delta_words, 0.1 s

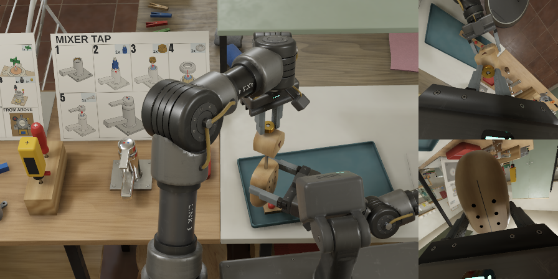R 93 1234 951, -87 1 49, -49 0 -87, 84. L 96 1055 949, 0 100 -1, -89 0 -45, 27. Base. Camera 1409, -2 76 65, 100 3 0

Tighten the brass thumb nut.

R up 1 tipaway 0 close 10 L near 1 open 11 B500500500
